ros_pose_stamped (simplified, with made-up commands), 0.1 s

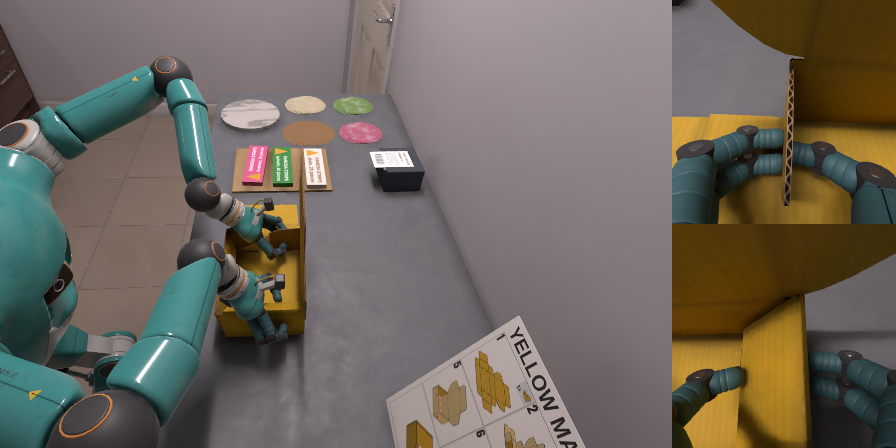R 550 -141 836, 52 -1 -85, -13 -99 -7, 52, tips 0 -42 129, 12 27 130, -12 27 130. L 596 68 816, 72 -12 -68, -17 -99 0, 0, tips 0 9 128, 12 -6 129, -12 -6 129. Base. Camera 495 -587 1537, 23 68 -69, 97 -25 8
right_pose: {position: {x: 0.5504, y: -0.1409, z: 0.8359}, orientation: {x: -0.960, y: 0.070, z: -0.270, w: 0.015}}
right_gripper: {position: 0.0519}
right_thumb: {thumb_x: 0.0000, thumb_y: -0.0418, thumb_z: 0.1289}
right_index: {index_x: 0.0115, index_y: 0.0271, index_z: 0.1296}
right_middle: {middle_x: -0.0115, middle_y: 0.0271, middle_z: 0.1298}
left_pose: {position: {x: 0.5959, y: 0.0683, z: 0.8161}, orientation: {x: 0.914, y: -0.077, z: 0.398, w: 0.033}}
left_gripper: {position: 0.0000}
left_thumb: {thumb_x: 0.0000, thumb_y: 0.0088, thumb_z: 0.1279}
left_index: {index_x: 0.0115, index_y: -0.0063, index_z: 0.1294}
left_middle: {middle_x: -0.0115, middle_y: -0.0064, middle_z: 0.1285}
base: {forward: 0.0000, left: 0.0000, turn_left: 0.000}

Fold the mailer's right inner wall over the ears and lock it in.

right_pose: {position: {x: 0.5547, y: -0.1534, z: 0.8229}, orientation: {x: -0.961, y: 0.069, z: -0.268, w: 0.019}}
right_gripper: {position: 0.0366}
right_thumb: {thumb_x: 0.0000, thumb_y: -0.0300, thumb_z: 0.1295}
right_index: {index_x: 0.0115, index_y: 0.0272, index_z: 0.1294}
right_middle: {middle_x: -0.0115, middle_y: 0.0264, middle_z: 0.1297}
left_pose: {position: {x: 0.5958, y: 0.0692, z: 0.8045}, orientation: {x: 0.904, y: -0.082, z: 0.417, w: 0.038}}
left_thumb: {thumb_x: 0.0000, thumb_y: -0.0022, thumb_z: 0.1203}
left_index: {index_x: 0.0115, index_y: 0.0056, index_z: 0.1234}
left_middle: {middle_x: -0.0115, middle_y: 0.0017, middle_z: 0.1238}
base: {forward: 0.0000, left: 0.0001, turn_left: 0.000}
